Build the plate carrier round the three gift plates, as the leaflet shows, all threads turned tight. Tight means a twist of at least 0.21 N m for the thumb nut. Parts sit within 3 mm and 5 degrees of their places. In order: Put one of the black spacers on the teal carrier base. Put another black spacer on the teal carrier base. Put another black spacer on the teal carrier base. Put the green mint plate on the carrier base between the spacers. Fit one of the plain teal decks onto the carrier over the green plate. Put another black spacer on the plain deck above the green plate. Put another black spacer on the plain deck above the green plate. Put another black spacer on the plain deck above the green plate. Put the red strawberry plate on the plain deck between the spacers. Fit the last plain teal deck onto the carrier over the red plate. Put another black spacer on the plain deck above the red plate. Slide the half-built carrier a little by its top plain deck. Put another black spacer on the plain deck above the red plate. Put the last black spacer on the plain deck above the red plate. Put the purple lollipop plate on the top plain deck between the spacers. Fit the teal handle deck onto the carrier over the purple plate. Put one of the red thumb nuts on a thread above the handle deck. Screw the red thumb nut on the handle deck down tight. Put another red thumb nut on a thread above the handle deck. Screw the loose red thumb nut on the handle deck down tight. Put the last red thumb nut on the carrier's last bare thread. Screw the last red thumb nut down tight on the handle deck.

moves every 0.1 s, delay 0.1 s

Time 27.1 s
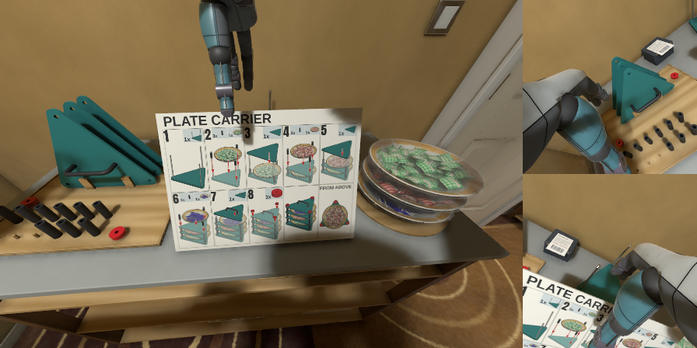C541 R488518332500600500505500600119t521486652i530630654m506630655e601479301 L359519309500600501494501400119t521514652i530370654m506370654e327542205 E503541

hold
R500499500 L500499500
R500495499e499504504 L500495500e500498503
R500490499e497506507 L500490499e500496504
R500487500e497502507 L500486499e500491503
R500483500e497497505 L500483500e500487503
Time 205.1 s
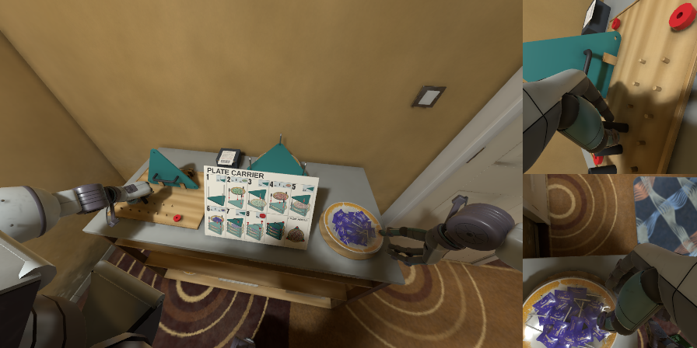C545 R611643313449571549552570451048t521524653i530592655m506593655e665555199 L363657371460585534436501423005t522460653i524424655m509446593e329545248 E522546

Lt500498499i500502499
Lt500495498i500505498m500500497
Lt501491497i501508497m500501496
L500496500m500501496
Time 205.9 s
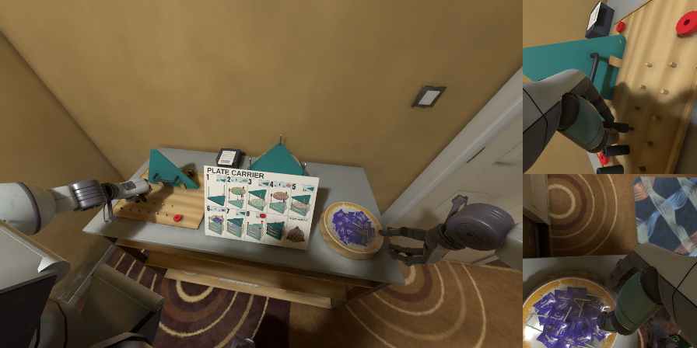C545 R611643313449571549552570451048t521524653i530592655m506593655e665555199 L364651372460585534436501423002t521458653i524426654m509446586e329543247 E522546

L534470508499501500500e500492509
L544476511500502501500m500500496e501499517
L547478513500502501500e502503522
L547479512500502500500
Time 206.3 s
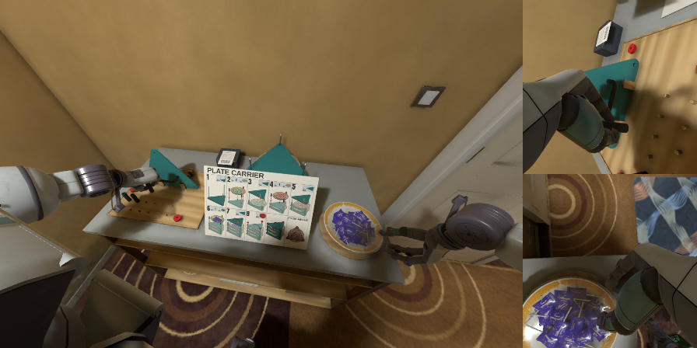C545 R611643313449571549552570451048t521524653i530592655m506593655e665555199 L379638375460585535434501425002t521458653i524426654m509446582e329539250 E522546

L547478511m500499498
L547479510500502500500
L547478511500502500500
L547479512500502500500
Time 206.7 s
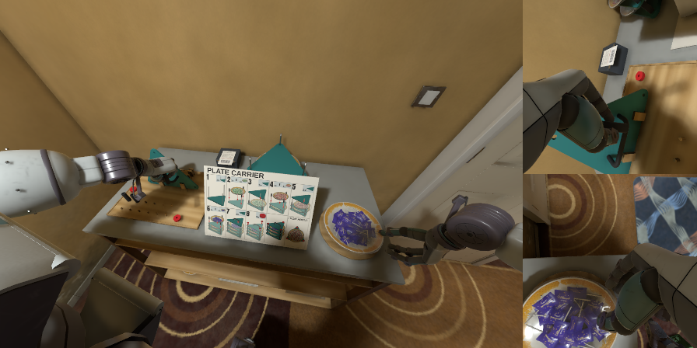C545 R611643313449571549552570451048t521524653i530592655m506593655e665555199 L399629380461585536432501426002t521458653i524426654m509445579e330539261 E522546

L547479512
L546479512500502500500
L547479511
L547480513500502500500
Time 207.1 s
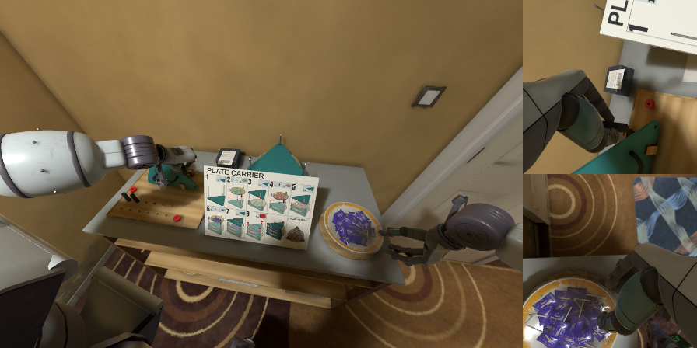C545 R611643313449571548552570451048t521524653i530592655m506593655e665555199 L420619385463585537430501428002t521458653i524426654m509445579e334539277 E522546

L548482514500502500500
L548483516500502500500
L547484518500502500500
L547486519500502500500e528493547
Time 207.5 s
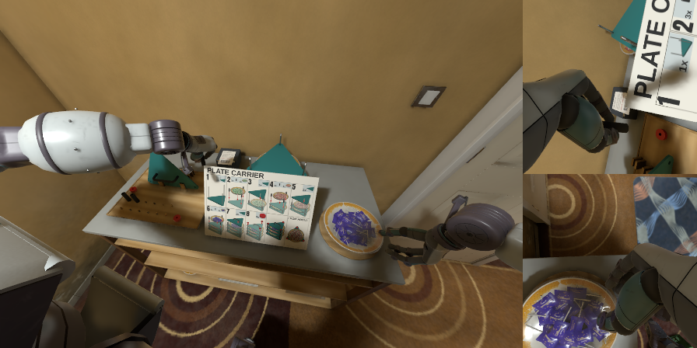C545 R611643313449571548552570451048t521524653i530592655m506593655e665555199 L441611391464585538429501430002t521458653i524426654m509445579e342539297 E522546

L547487520500502500500e530490546
L547488521500502500500
L546492522500502500500
L546492524501502500500
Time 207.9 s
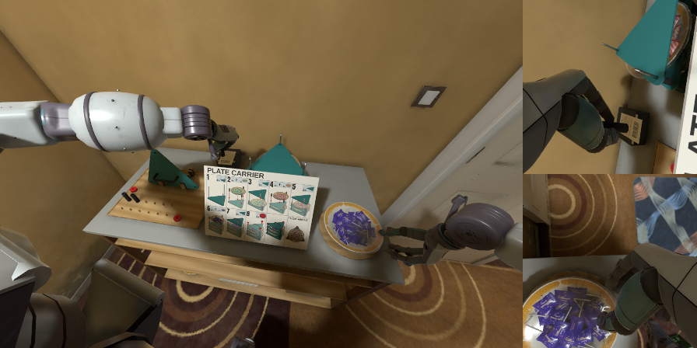C545 R611643313449571548552570451048t521524653i530592655m506593655e665555199 L461606400464585538427500432002t521458653i524426654m509445579e355535317 E522546

L545493525501503500500e537493537
L545495526e538492535
L544496528500502499500e539494532
L544497529500503499500e540496530
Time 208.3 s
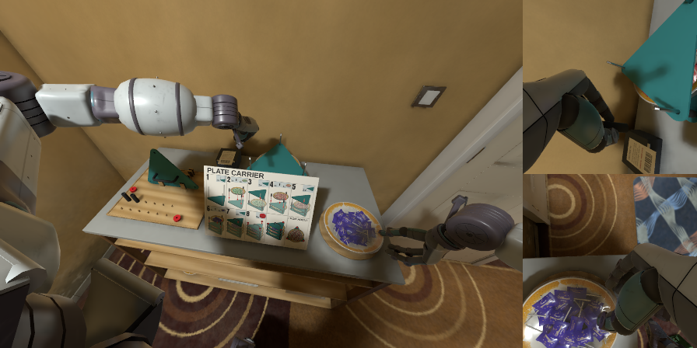C545 R611643313449571548552570451048t521524653i530592655m506593655e665555199 L481604411465585540425500434002t521458653i524426654m509445579e371533334 E522546

L544498529501503500500e542497528
L543500529501503500500e542499526
L543497530501503499500e541499522
L543500529e542501521
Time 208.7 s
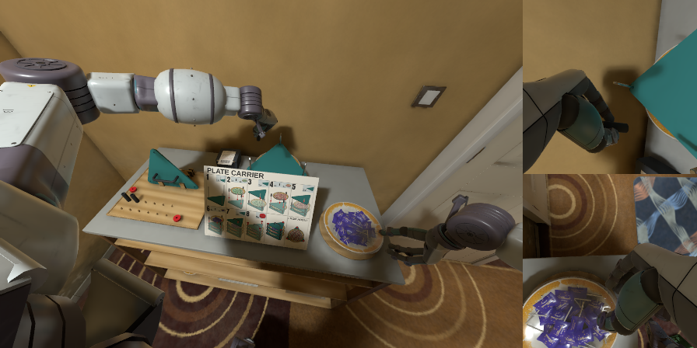C545 R611643313449571549552570451048t521524653i530592655m506593655e665555199 L500603424467585541422500437002t521458653i524426654m509445579e390531346 E522546

L543499530501503499500e543500519
L541501528501503500500
L538499527501503500500
L531499521
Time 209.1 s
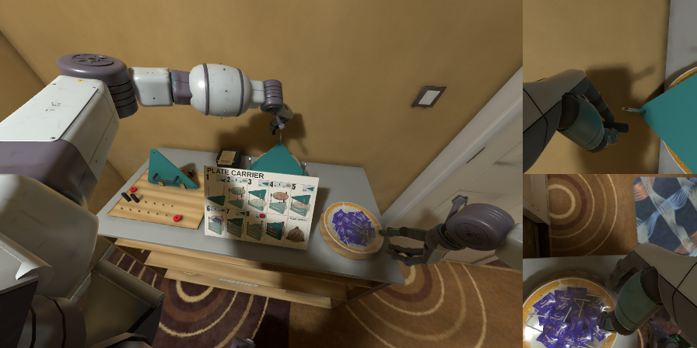C545 R611643313449571549552570451048t521524653i530592655m506593655e665555199 L519603437468585542420500440002t521458653i524426654m509445579e409531355 E522546

L519499514
L509500507501501499500
L502500503
L500500501
